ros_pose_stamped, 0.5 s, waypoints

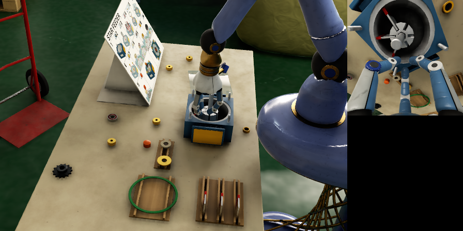R 403 40 105, 4 -4 -100, -62 79 -5, 21, tips 0 -19 147, 16 9 147, -16 9 147. Base. Camera 167 1191 980, 22 -76 -61, -95 -31 4
pose: {position: {x: 0.4032, y: 0.0400, z: 0.1047}, orientation: {x: -0.327, y: 0.945, z: -0.025, w: 0.011}}
gripper: {position: 0.0209}
thumb: {thumb_x: 0.0000, thumb_y: -0.0187, thumb_z: 0.1470}
index: {index_x: 0.0158, index_y: 0.0093, index_z: 0.1469}
middle: {middle_x: -0.0158, middle_y: 0.0092, middle_z: 0.1469}
base: {forward: 0.0000, left: 0.0000, turn_left: 0.000}

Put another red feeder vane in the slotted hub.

pose: {position: {x: 0.3259, y: 0.1655, z: 0.1086}, orientation: {x: 0.091, y: 0.996, z: -0.012, w: 0.008}}
gripper: {position: 0.0227}
thumb: {thumb_x: 0.0000, thumb_y: -0.0192, thumb_z: 0.1472}
index: {index_x: 0.0164, index_y: 0.0095, index_z: 0.1470}
middle: {middle_x: -0.0166, middle_y: 0.0098, middle_z: 0.1471}
